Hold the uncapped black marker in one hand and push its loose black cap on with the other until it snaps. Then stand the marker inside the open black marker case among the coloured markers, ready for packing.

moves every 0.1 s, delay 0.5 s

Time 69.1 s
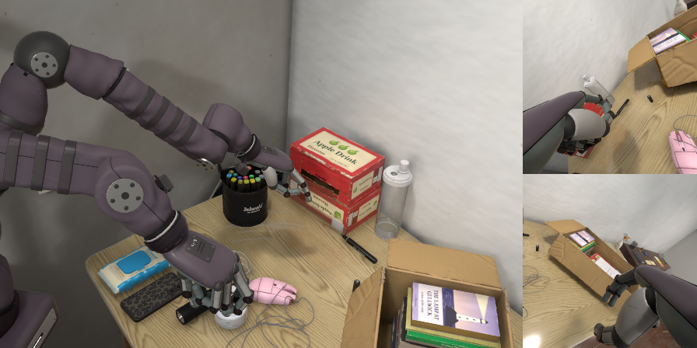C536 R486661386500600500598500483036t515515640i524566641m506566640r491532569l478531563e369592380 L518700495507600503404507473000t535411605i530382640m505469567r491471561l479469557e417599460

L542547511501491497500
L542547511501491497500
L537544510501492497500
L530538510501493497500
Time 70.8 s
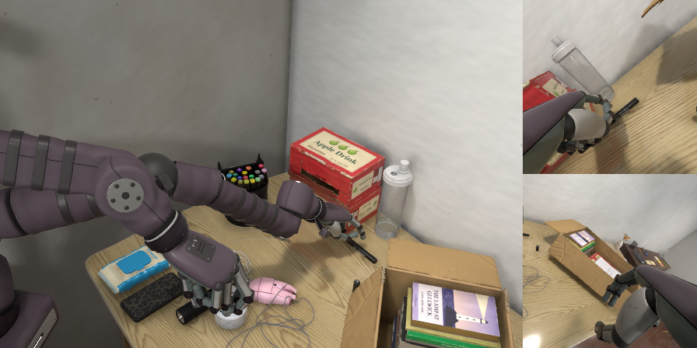C536 R486661386500600500598500483034t516517640i524566640m506566640r491532570l478532563e368592380 L556743506512599507415514449000t535411605i530382640m505469567r491471561l479469557e452650452

hold
L502504501
L505510503
L504517504
L502518502
L500513499
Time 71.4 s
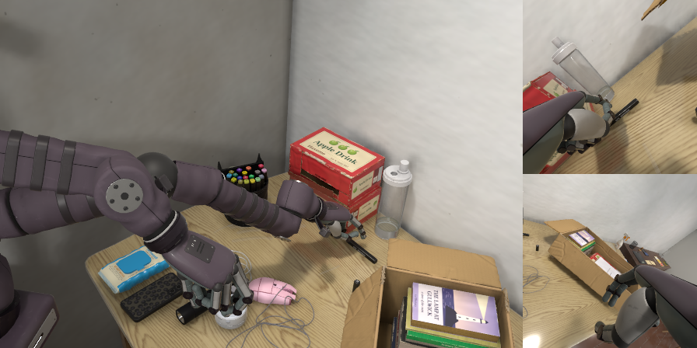C536 R485661386500600500598500483034t516517640i524566640m506566640r491532570l478532563e368592380 L556742506512599507415514449000t535411605i530382640m505469567r491471561l479469557e452649452

L499505499
hold
hold
hold
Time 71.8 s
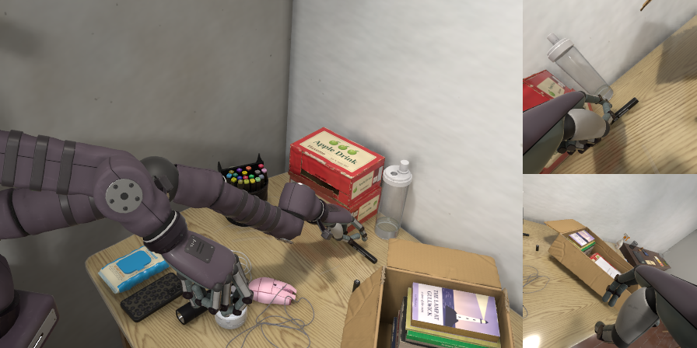C536 R485661386500600500598500483034t516517640i524566640m506566640r491532570l478532563e368592380 L558747507512599507415514448000t535411605i530382640m505469567r491471561l479469557e452656454

hold
hold
L498499499
hold
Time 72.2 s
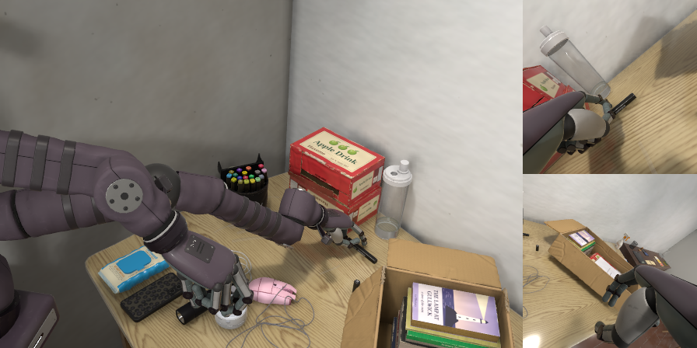C536 R485661386500600500598500483034t516517640i524566640m506566640r491532570l478532563e368592380 L558749507512599507415514449000t535411605i530382640m505469567r491471561l479469557e453657454

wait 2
L491499493
L483499488
L478498484
L477497485
L476498485
L478498486
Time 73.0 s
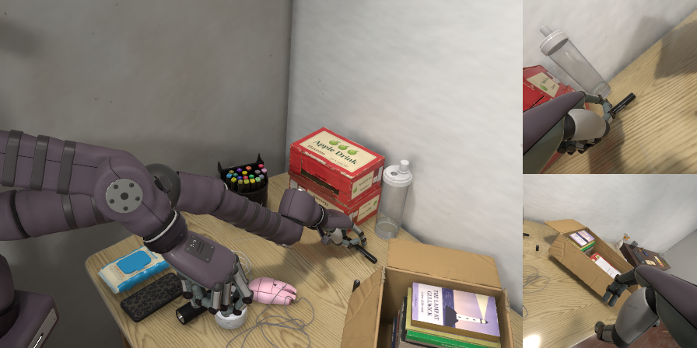C536 R485661386500600500598500483034t516517640i524566640m506566640r491532570l478532563e368592380 L557750507512599507415514449000t535411605i530382640m505469567r491471561l479469557e453657453

L485493490
L494485496
L501471501
L505461505500499501500
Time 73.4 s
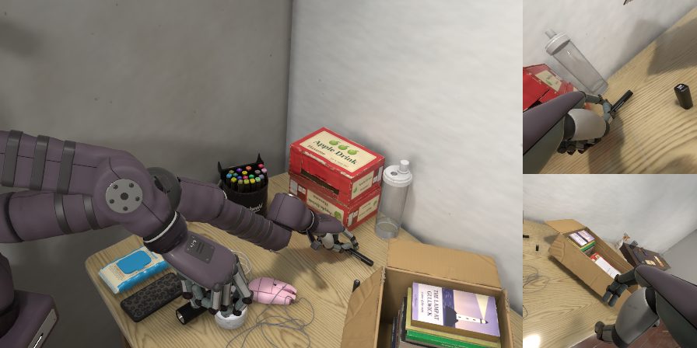C536 R485661385500600500598500483034t516517640i524566640m506566640r491532570l478532563e368592380 L550750501513599507415515449000t535411605i530382640m505469567r491471561l479469557e454651440

L514459510499496502500
L521464515499493502500
L518475514e492498539
R499499499 L509486508e496501523
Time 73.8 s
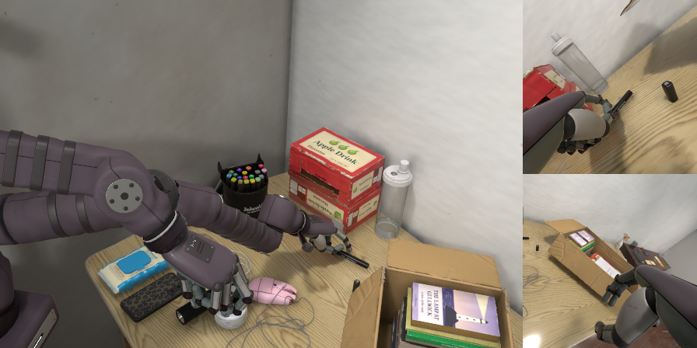C536 R485661386500600500598500483034t516517640i524566640m506566640r491532570l478532563e368592380 L547745499513599507415515449000t535411605i530382640m505469567r491471561l479469557e454645436

Le499501510
hold
hold
hold
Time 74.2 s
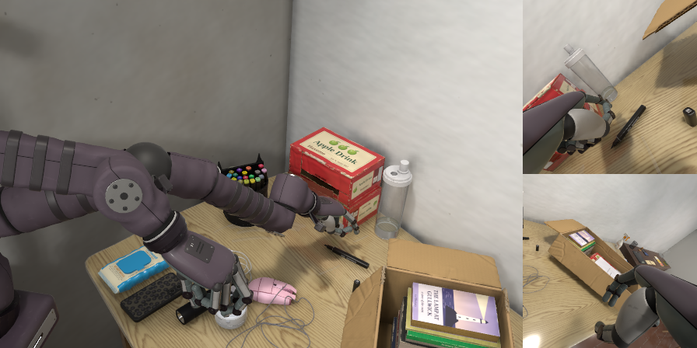C536 R485661386500600500598500483034t516517640i524566640m506566640r491532570l478532563e368592380 L553733504510599507418512443000t535411605i530382640m505469567r491471561l479469557e450639448

hold
Lt500502503
Lt498519519i498503500m500500514
Lt493558537i496505500m500487547r500499503l500500501
Lt487585533i495507500m500455567r500499505l500500503
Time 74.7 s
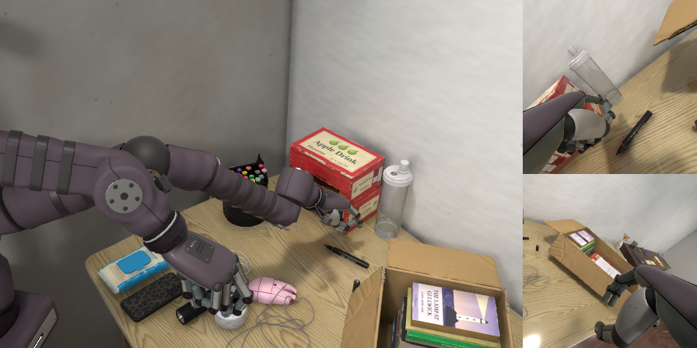C536 R485661385500600500598500483034t516517640i524566640m506566640r491532570l478532563e368592380 L553732504510599507419512443000t535411605i530382640m505469567r491471561l479469557e450639450

Lt484589513i496505500m501431555r500498507l499499505
Lt487555498m501444525
Lt492530492r500498504l499499503
Lm500483500
Ll500500501
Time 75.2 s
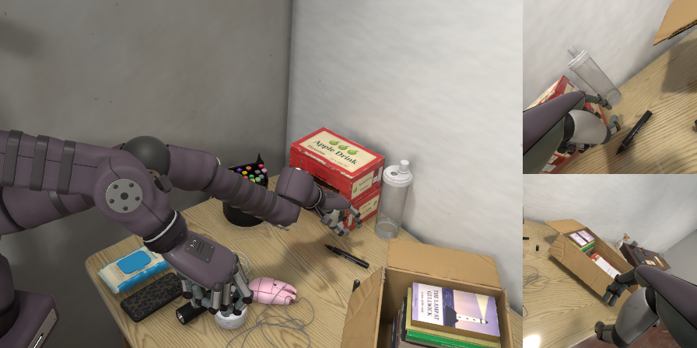C536 R485661385500600500598500483034t516517640i524566640m506566640r491532570l478532563e368592380 L553732504510599507419512443026t529463642i526388641m505457615r491470564l479470558e450639450

hold
Lt500501500
hold
hold
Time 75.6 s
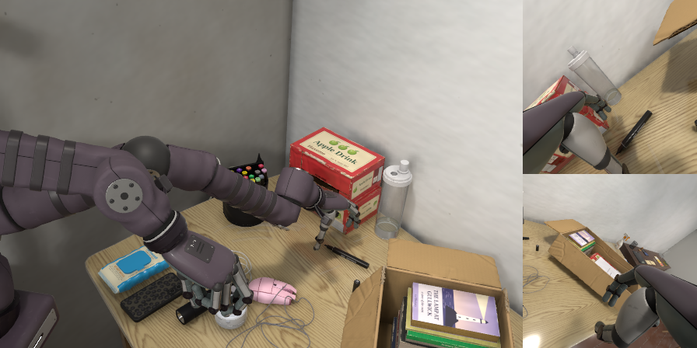C536 R485661385500600500598500483034t516517640i524566640m506566640r491532570l478532563e368592380 L553732504510599507419512443112t515522638i524391641m506399641r491468570l477468562e450639450

hold
hold
hold
hold
hold
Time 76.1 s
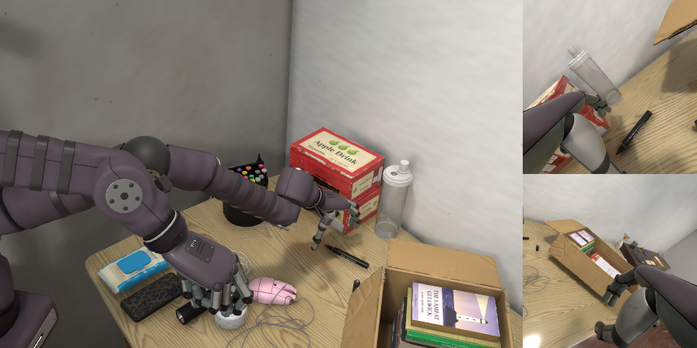C536 R485661385500600500598500483034t516517640i524566640m506566640r491532570l478532563e368592380 L553732504510599507419512443114t515525637i524391641m506391641r491468570l478468563e450639450

hold
L499499499500499500500t500483502i500511500m500511499
L500500499500498500500t500482502i500512500m500512499
L501502499500497500500t500484501i500512500m500512500
L502503499500497500500t500487500i500512500m500512500
L502503500500496500500t500487500i500512500m500512500
L502503500499496500500t500489500i500512500m500512500
L501503500500496500500t500490500i500512500m500512500
L502503499500496500500t500492500i500512500m501512500
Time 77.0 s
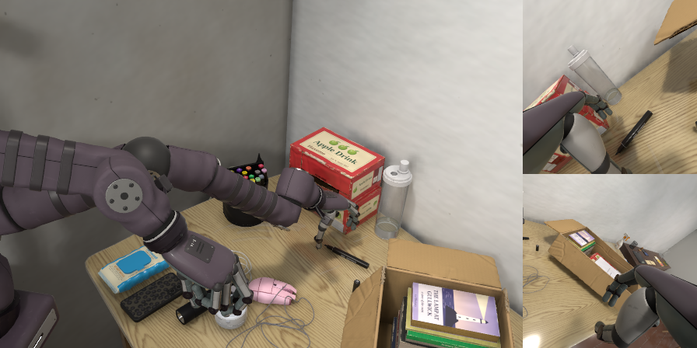C536 R485661385500600500598500483034t516517640i524566640m506566640r491532570l478532563e368592380 L554733504510599507420512442090t515507639i524403641m506402640r491468570l478468563e450640450

L502504499500496500500i500512500m501512500
L502503499500496500500t500496500i500512500m500512500
L501504500500496500500t500497500i500510500m500511500
L502503500500497500500t500496500i500505500m500505500
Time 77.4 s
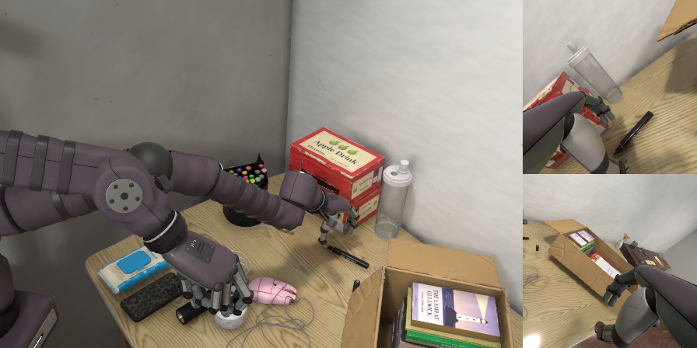C536 R485661385500600500598500483034t516517640i524566640m506566640r491532570l478532563e368592380 L555734505509599507423511438060t515493639i524418641m506418640r491468570l478468563e451643450

L502503500500497500500t500494500i500503500m500503500
L502503500500496500500t500502500i500503500m500502500
L501503499t500493499i499507498m500507498r500500498l500500498
L501502499500497500500t500497500i500502500m500501500r501500500l501500500
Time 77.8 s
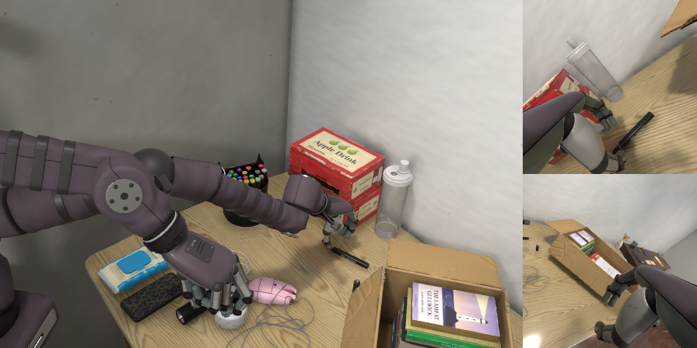C536 R485661385500600500598500483034t516517640i524566640m506566640r491532570l478532563e368592380 L556736504508599507426511434038t515486640i524433641m506433640r491468570l478468563e452646449

Lt501487498i499504498m500504498r500500498l500499498
Lt500500501i501496501m500496501r500500501l500500501
Lm500497501
Lt499505501
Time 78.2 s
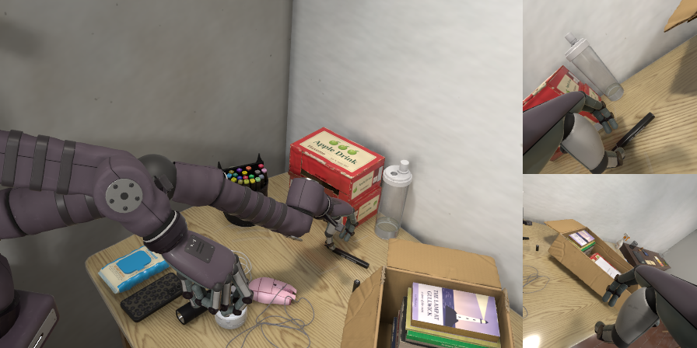C536 R485661385500600500598500483034t516517640i524566640m506566640r491532570l478532563e368592380 L557738505508599507429511431030t515484639i523438640m506438640r491468570l478468562e453650450

hold
L499499499
L500503500
L500509502
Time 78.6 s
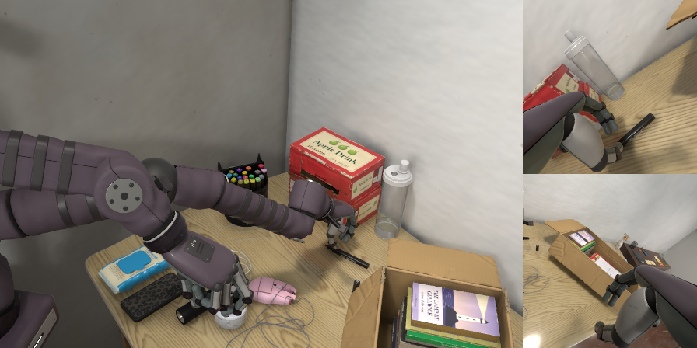C536 R485661385500600500598500483034t516517640i524566640m506566640r491532570l478532563e368592380 L557738505508599507430511430027t515479640i524437640m507437640r491468570l478468562e453651450

L501516503500501500500
L502519503
L502518502
L501515502
hold
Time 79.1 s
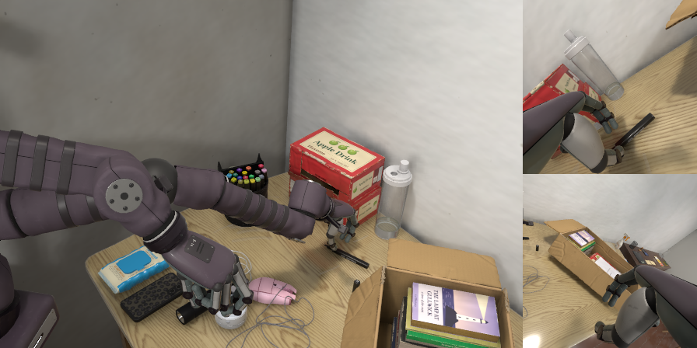C536 R485661385500600500598500483034t516517640i524566640m506566640r491532570l478532563e368592380 L557739505508599507430511430028t515480640i524436641m507436640r491468570l478468562e453653450

L499503500
hold
hold
L498500498500499500500t500494500i500505500m500505500
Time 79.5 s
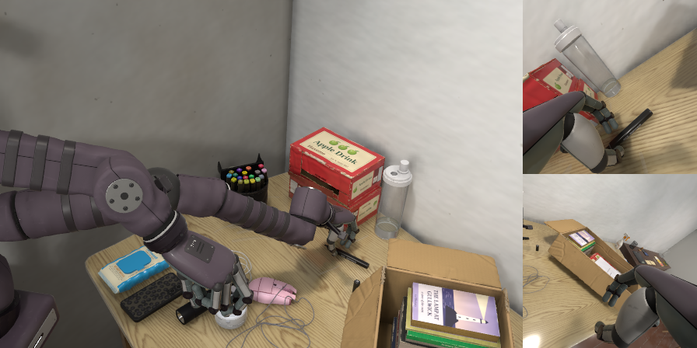C536 R485661385500600500598500483034t516517640i524566640m506566640r491532570l478532563e368592380 L558746506507599507429510430028t515480640i524436641m507436640r491468570l478468562e454660452

hold
L498500498i500505500m500505500e499500501
L498499499501499500500t500496500i500505500m500505500e497497507
L498499499i499502499m500501499e495495513
Lt501493499i499504499m500503499r500500498l500499498e496497515
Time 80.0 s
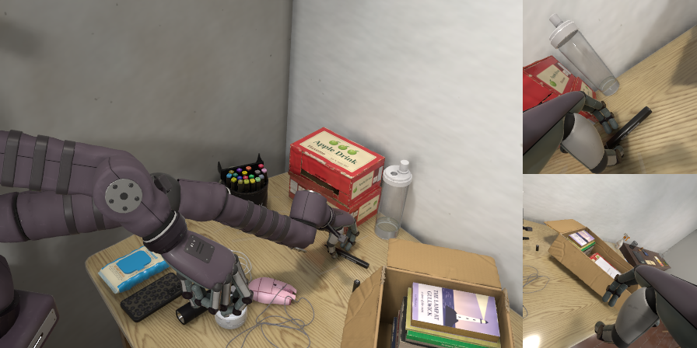C536 R485661385500600500598500483034t516517640i524566640m506566640r491532570l478532563e368592380 L559747506508599507429510430028t515480639i524437641m507436640r491468570l478468562e454661452

Lt501488497i499505498m500505498r500500496l500500497e494498517
Lt501488497i499506498m499506498l500500497e494500518
Li499506498m499505498r500500496l500499497e494502519
Li499507498m500505498r500499496l500499497
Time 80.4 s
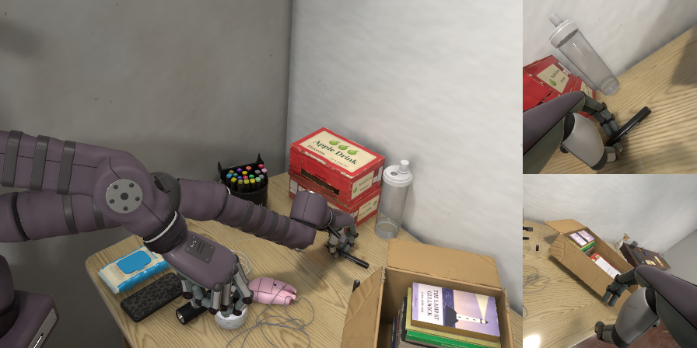C536 R485661385500600500598500483034t516517640i524566640m506566640r491532570l478532563e368592380 L558747506507599508430510430015t515474640i524444641m506443641r491468570l478468562e453660454

Lt501490497l500499497
L498499498t501489497m500505498r500499497l500499497
Lr500499497l500499497
R502502505501499497500
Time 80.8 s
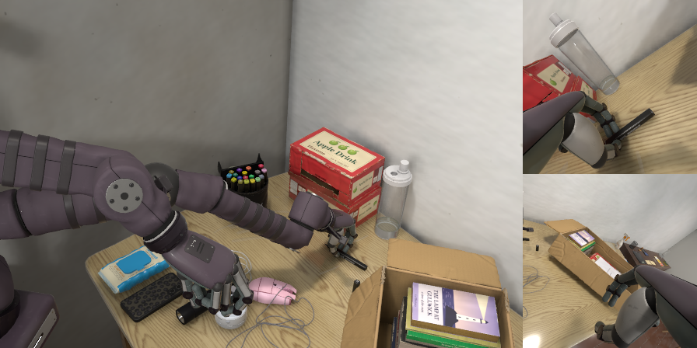C536 R485661385500600500598500483034t516517640i524566640m506566640r491532570l478532563e368592380 L558748506507599508430511429009t515470639i523445640m506445640r491468566l478468559e451659460

R507507512502497493500 Lr500499497l500499497
R513514522504495489500
R518519528505493485500 L498497499
R521522533506492482500 L498495499r500498499l499499499
